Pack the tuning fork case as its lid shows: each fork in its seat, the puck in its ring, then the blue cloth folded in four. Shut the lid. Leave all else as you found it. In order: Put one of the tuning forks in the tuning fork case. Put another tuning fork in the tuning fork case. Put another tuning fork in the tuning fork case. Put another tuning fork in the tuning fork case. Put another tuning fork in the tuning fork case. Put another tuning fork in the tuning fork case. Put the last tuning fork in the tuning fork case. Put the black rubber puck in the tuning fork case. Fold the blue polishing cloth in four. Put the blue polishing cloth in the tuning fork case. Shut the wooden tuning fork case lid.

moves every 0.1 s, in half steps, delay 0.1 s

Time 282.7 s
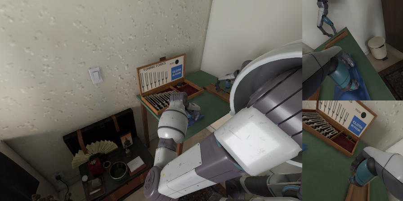C538 R626665481501600500446500584021t521537654i530578655m506579655e739617400 L558683424500600500416501445054t521480653i529405654m506405654e500652309

Lt501497500i500502500m500503500
Lt501493500i500506500m499506500
Lt501490500i500510500m499509500
Lt500488500i500512500m500511500
Lt500489500i500512500m500512500
Lt500490500i500512500m500512500
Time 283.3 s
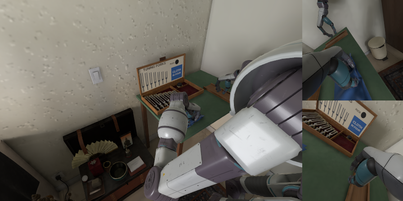C538 R626665481501600500446500584021t521537654i530578655m506579655e739617400 L558683424501600500416501445032t521469653i529415655m506417654e500652309

Lt500490500i501500500m500510500
Lt500491500i500497499m500505500
Lt500496500m500503500
Lt500500499i500502500m500501500
L500504500t501492497i500509499m500503499
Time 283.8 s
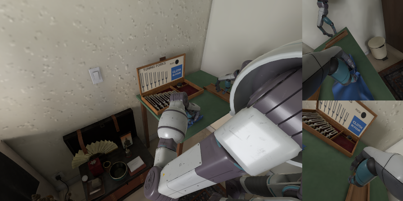C538 R626665481501600500446500584021t521537654i530578655m506579655e739617400 L558683424500600500416500445019t521460653i530415654m506426655e500652309

Lt502483494i500515497m500506497
L498506500t503476492i500518495m501508496
hold
Lm500504499
L500504500i500509497m500504499
L500506500i499510497
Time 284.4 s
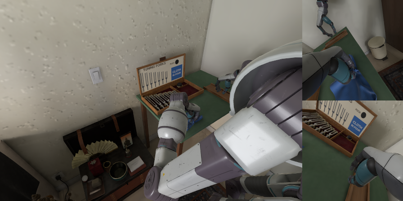C538 R626665481501600500446500584021t521537654i530578655m506579655e739617400 L558684424500600500416500445000t523446649i530426653m506433652e500652309

Lt501489496m500504499
Lt500491497i500508498
Lt500492497i500507498m500503499
Lt500494499i500506499m500502500
Lt500497499i500504499m500501500
Lt500498500i500503500
Lt499500500i500501500
Lt499502501i500500501m500500501
Lt499500501i500501500
L498504500t500499500
Li500502500m500501500
L498504500t500497499m500502499
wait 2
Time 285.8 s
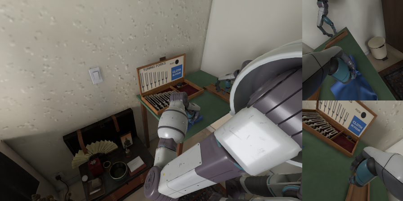C538 R626665481501600500446500584021t521537654i530578655m506579655e739617400 L558683424500600500416501445000t522449651i530428654m506434653e500652309

L500478500i500503499
L498452500
L498430500
L500426500
L502428500
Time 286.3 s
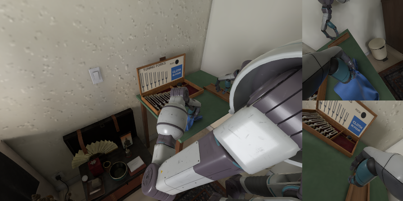C538 R626665481501600500446500584021t521537654i530578655m506579655e739617400 L558671424500600501416500445000t522449652i530428654m506434653e497650312

L502440500498500500500
L500466502
L500488502
hold
hold
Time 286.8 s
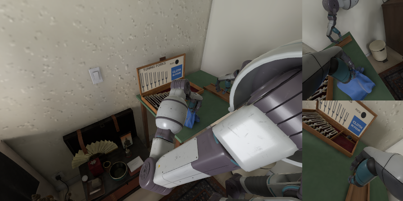C538 R626665481501600500446500584021t521537654i530578655m506579655e739617400 L558662424500600500416500445000t522449652i530428654m506434653e496649316

hold
hold
hold
L500476500
L500450500
L500430502e493488534
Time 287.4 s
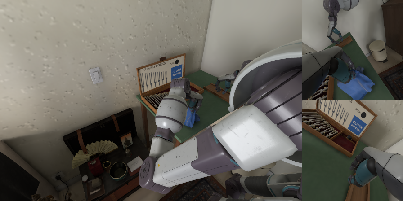C538 R626665481501600500446500584021t521537654i530578655m506579655e739617400 L558657424500600500416500445000t522449652i530428654m506434653e494647318

L502424506e495488542
L504424522502498498500
L507432540502498496500
L509454558504498494500
L511472572506498492500
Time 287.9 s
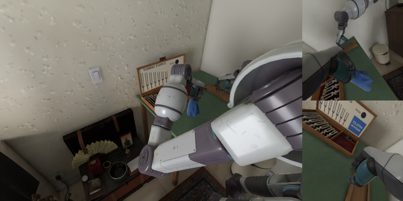C538 R626665481501600500446500584021t521537654i530578655m506579655e739617400 L559639432502600502417503444000t522449652i530428654m506434653e495644332

L513488580506498492500
L513494582506498492500
L513498582508498492500
L511500580508498492500
L511500580508496492500
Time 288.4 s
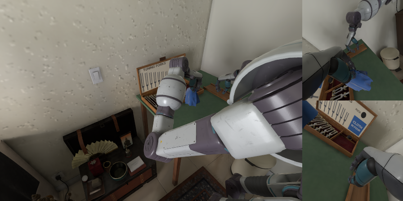C538 R626665481501600500446500584021t521537654i530578655m506579655e739617400 L563637454510599507418512443000t522449652i530428654m506434653e501642347

L513498582508496492500e515486544
L513498582510498492500e489468542
L513498582510498492500e475456542
L509500580508496490500e491466542
L511500580508496490500
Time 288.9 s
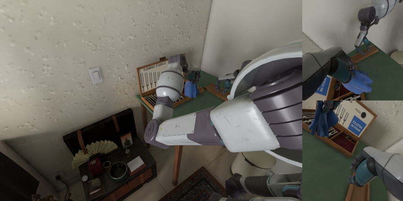C538 R626665481501600500446500584021t521537654i530578655m506579655e739617400 L567636476518598513421522443000t522449652i530428654m506434653e500634360

L511500582510498492500
L513498582510498492500
L513498582508496492500
L513500582508496492500
L513500582508496492500
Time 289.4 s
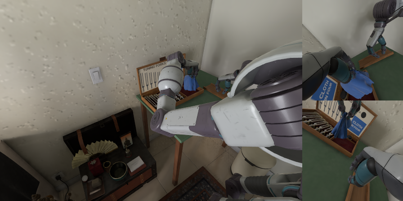C538 R626665481501600500446500584021t521537654i530578655m506579655e739617401 L571636498525595519424532443000t522449652i530428654m506434653e510629373

L513502580510496492500
L517502580510498490500e535476543
L521510576510498490500e521466542
L529516571512498488500e511466536
L533528561514498486500e512474528
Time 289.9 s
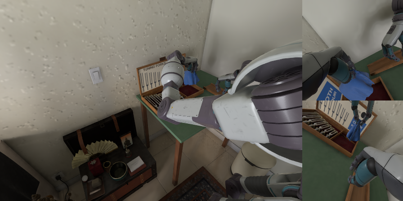C538 R626665481501600500446500584021t521537654i530578655m506579655e739617401 L577637519534590526429543444000t522449652i530428654m506434653e517621385

L531538543514498486500e514492514
L520542528514498488500e512504502
L502556504512498488500e498518484
L486564486510498490500e483524470
L471566471508498492500e479534460
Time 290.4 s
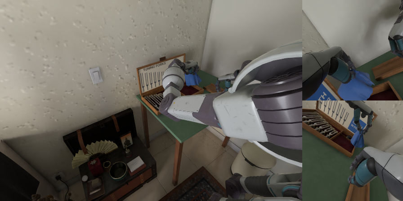C538 R626665481501600500446500584021t521537654i530578655m506579655e739617400 L581649524544583535435556449000t522449652i530428654m506434653e518622385

L465568463
L463566457502500496500
L461560455
L461560455502500498500
L459558455
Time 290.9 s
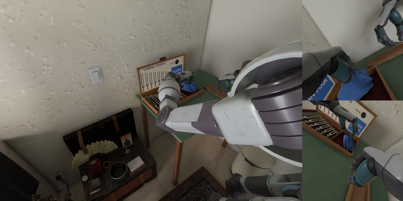C538 R626665481501600500446500584021t521537654i530578655m506579655e739617400 L571666513546580537437559450000t522449652i530428654m506434653e514633372

L465550459
L469544467e485516470
L478534476
L484526482
L494512490
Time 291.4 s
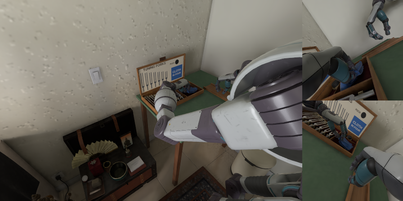C538 R626665481501600500446500584021t521537654i530578655m506579655e739617400 L564676505547580538437560450000t522449652i530428654m506434653e512638364

hold
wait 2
Li500502499
Lt500501500i500500499m500498500
Lt499509501i500496500m500492501
Lt499513502i500494501m500488501
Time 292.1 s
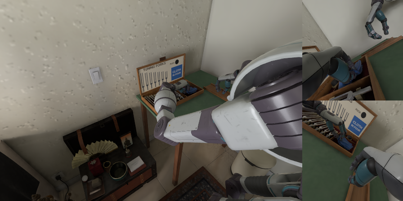C538 R626665481501600500446500584021t521537654i530578655m506579655e739617400 L564676505547580537437560450000t522451652i530427653m505432654e512638363

Lt499512502m500489501
Lt500507501i500496501
Lt500504500
Lt500504500i500499500
Lt500505500
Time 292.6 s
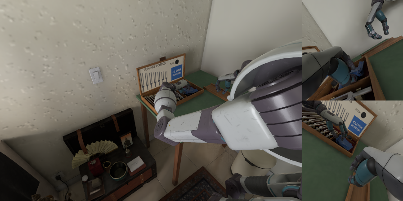C538 R626665481501600500446500584021t521537654i530578655m506579655e739617400 L564676505546580537437560450018t522460652i530421654m505421655e512638364

hold
Lt500506501
Lt500507501
L496502498
L488490492t499507502
L478472484t499507502
L466446475498492500500
L457426467494482500500t500501500
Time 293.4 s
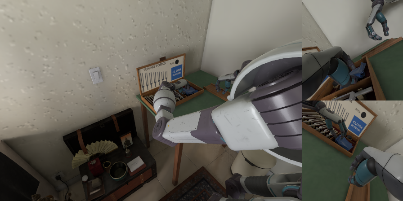C538 R626665481501600500446500584021t521537654i530578655m506579655e739617400 L561672503546581537437559449025t521467654i530421654m505421655e506637359

L455420467490474500500t501497499e415476446
L462422473488468500500t501496499e415466454
L466420489488464500500e429460469
L470420501486464500500t500498500e452464487
L470414513486464502500e474474504
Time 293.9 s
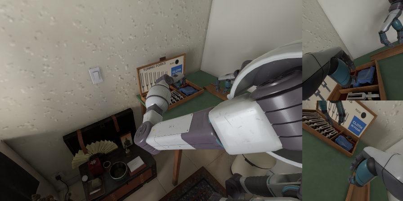C538 R626665481501600500446500584021t521537654i530578655m506579655e739617400 L549651497534585540454552428023t521464653i530421654m505421655e486629349

L472416516486464502500
L472414522488462502500
L472412524488462502500
L472414524486462502500
L470414525484462504500
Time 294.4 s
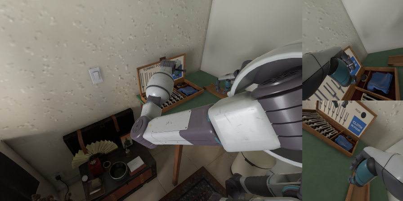C538 R626665481501600500446500584021t521537654i530578655m506579655e739617400 L541629501519590538481542411022t521463653i530421654m505421655e488625357

L472414524486464504500
L470416527486462504500
L471424529484462504500e515446568
L469432535484462504500e517440572
L465444545486464504500e523440572
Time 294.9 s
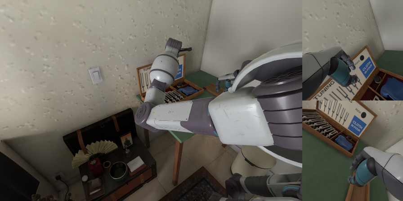C538 R626665481501600500446500584021t521537654i530578655m506579655e739617400 L533607508506595530512529405022t521463653i530421654m505421655e492613374

L463460551486464504500e529440571
L461470559484462504500e535436571
L459482565484464504500e541436571
L461496565486468504500e543440563
L465502559490472504500e541446553
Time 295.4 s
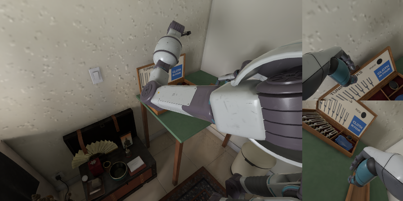C538 R626665481501600500446501584021t521537654i530578655m506579655e739617400 L521598522496598518542518411022t521463653i530421654m505421655e501597392

L475502544492478502500
L483506528494486502500
L492504514
L498504506500498502500
hold
